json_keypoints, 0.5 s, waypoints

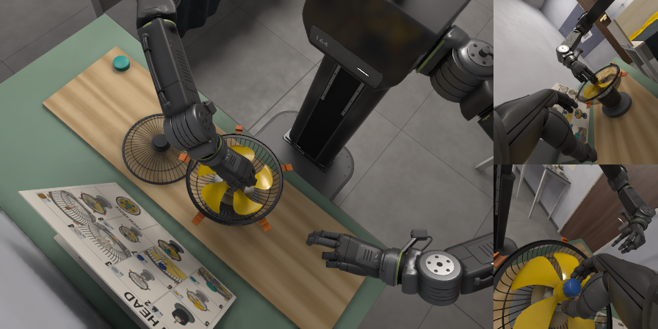R 470 -9 174, 0 -2 -100, -36 93 -2, 37, tips 12 15 104, 20 64 105, 5 63 105, -8 33 55, -18 33 50. L 468 236 212, 14 -36 -92, -32 86 -39, 70, tips 13 2 105, 20 -80 105, 5 -80 106, -8 -34 55, -18 -33 50. Base. Camera 721 147 947, -34 -18 -92, -66 74 10
{"right": {"points": [469.6, -6.8, 294.1, 480.4, -35.7, 174.7, 459.8, 16.9, 173.5], "thumb": [12.5, 14.6, 104.2], "index": [20.3, 63.9, 105.0], "middle": [5.2, 63.5, 105.4], "ring": [-8.4, 33.4, 55.2], "little": [-18.0, 32.8, 50.2]}, "left": {"points": [450.7, 279.3, 322.3, 453.6, 274.7, 194.3, 482.3, 197.2, 229.2], "thumb": [13.1, 1.9, 104.7], "index": [20.0, -80.3, 105.5], "middle": [5.4, -80.3, 105.5], "ring": [-8.1, -33.5, 55.3], "little": [-17.8, -33.2, 49.6]}, "base": [0.0, 0.0, 0.000]}

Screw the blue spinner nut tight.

{"right": {"points": [468.9, -6.9, 295.2, 479.8, -17.6, 175.2, 458.0, 2.9, 175.2], "thumb": [14.0, 32.9, 100.9], "index": [19.4, 53.5, 103.8], "middle": [5.2, 52.9, 103.2], "ring": [-8.4, 33.9, 53.1], "little": [-18.0, 32.8, 48.2]}, "left": {"points": [450.7, 280.2, 322.3, 453.6, 275.5, 194.3, 482.2, 198.1, 229.1], "thumb": [13.3, 1.5, 104.8], "index": [20.0, -80.0, 105.5], "middle": [5.3, -79.8, 105.6], "ring": [-8.1, -33.5, 55.0], "little": [-17.4, -33.3, 49.0]}, "base": [0.1, 0.1, 0.000]}
